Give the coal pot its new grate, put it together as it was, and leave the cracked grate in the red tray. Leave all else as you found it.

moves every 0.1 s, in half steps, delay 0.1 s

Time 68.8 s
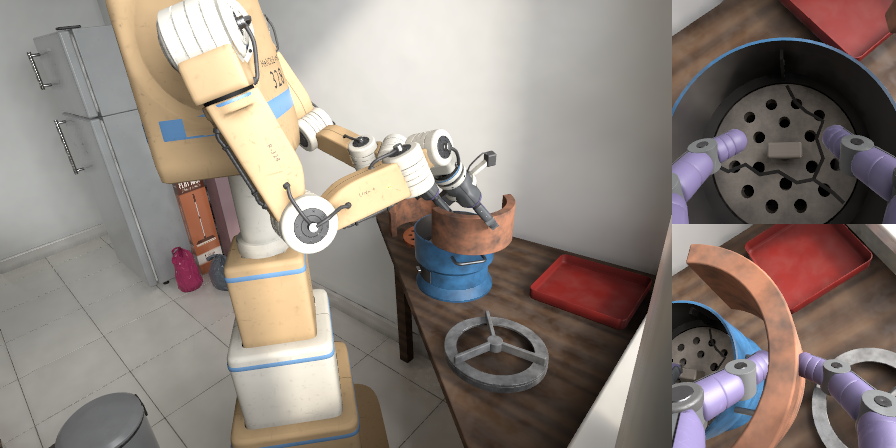C526 R565605452557578528519521404011t500486645i500514646e474572403 L558624496560580505508501400050t500534646i500467646e473568537

hold
hold
hold
L496496502
R498494503 L495498504
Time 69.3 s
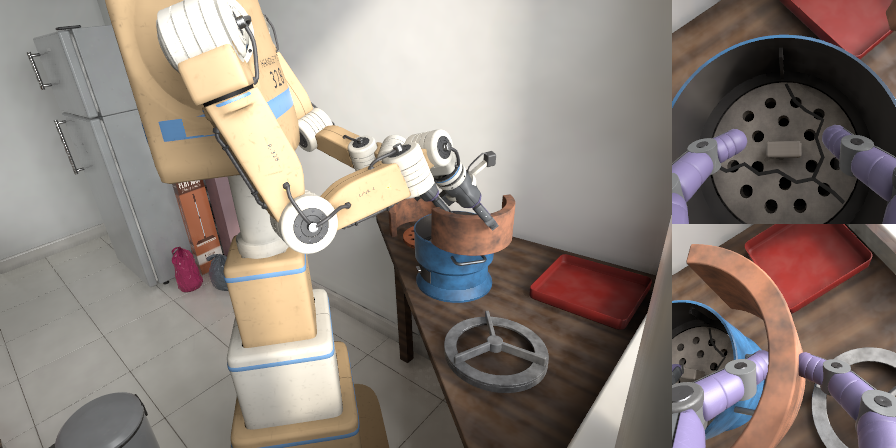C526 R565606452557578528518521404011t500486645i500514646e474572403 L558624496560580505508500400050t500534646i500467646e473568537

hold
hold
hold
hold
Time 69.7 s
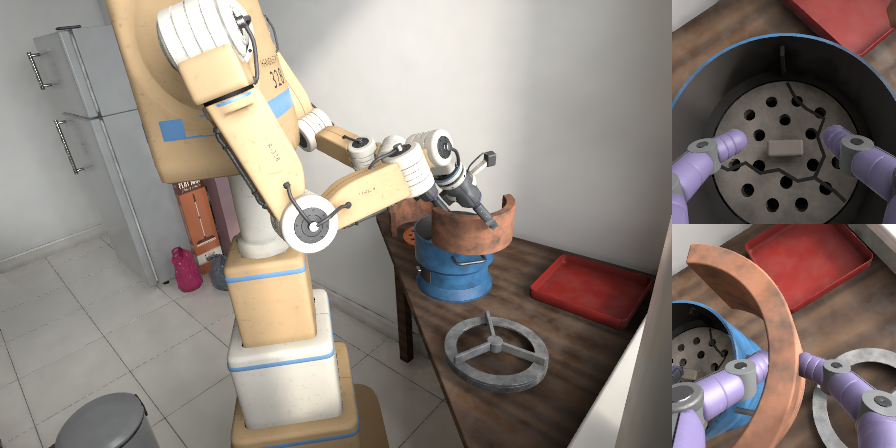C526 R565606452557578528518521404011t500486645i500514646e474572403 L557624496560580505508500400050t500534646i500467646e473568537

Le511496513
Le521492524
Le523490528
L498508503
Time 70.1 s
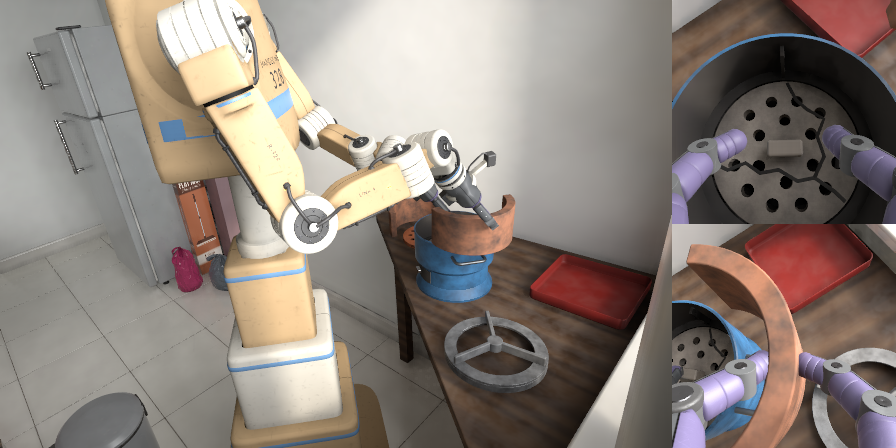C526 R565606452557578528518521404011t500486645i500514646e474572403 L557624496560580505508500400050t500534646i500467646e475567540

L498530503e505496499
L496554502500502500500
L496570502
L496570502
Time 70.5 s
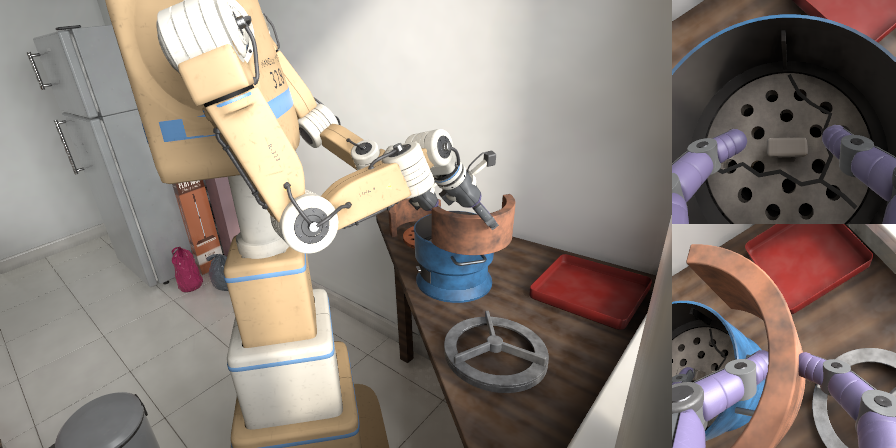C526 R565606452557578528518521404011t500486645i500514646e474572403 L558633497560580505507501400050t500534646i500467646e476566541

L497554501
L497534501
hold
L496500502
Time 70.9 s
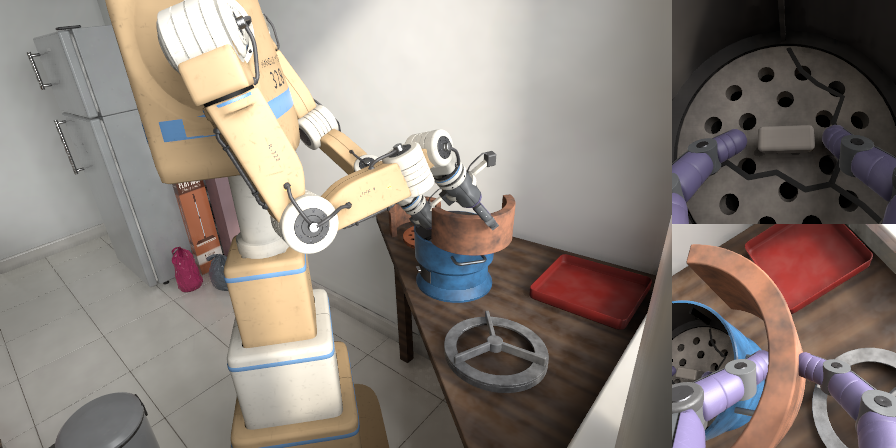C526 R565606452557578528518521404011t500486645i500514646e474572403 L558644497560580505507501400050t500534646i500467646e476566533

hold
hold
Lt500495500i500505500
hold
Lt500495500i500505500
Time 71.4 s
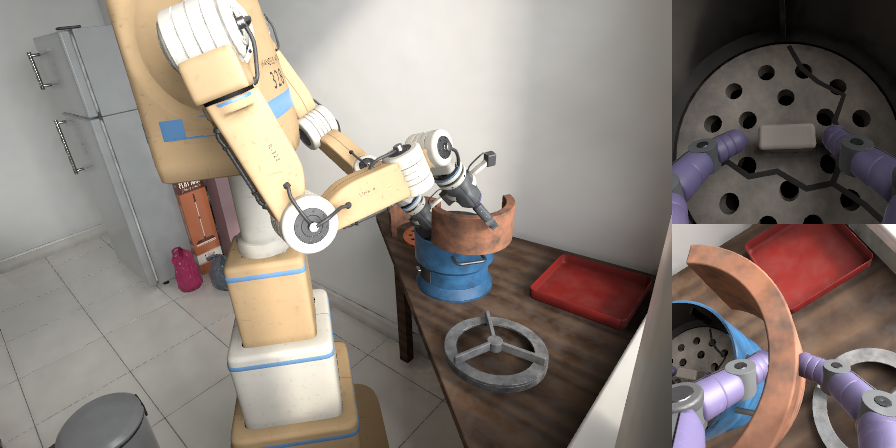C526 R565606452557578528518521404011t500486645i500514646e474572403 L557644497560580505507501400045t500531646i500469646e476566533

Rt500529482i500460473 L497496501t500495500i500505500
Lt500495500i500505500
Lt500500501i500505500
Lt500501500i500505500
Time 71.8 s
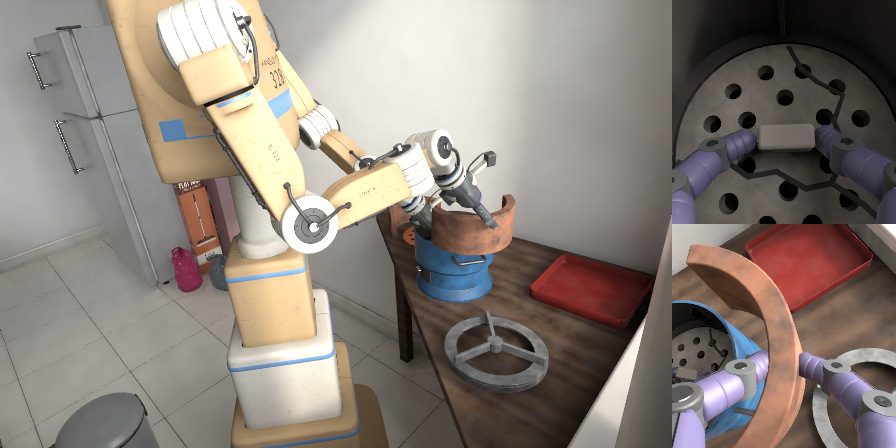C526 R565606452557578528518521404011t500486645i500514646e474572403 L557644497560580504507500400035t500527646i500475646e476566533

Li500501500
Lt500486496i500516495
Lt500474490i500532485
Lt500467485i500543475
hold
Lt500468485i500543475
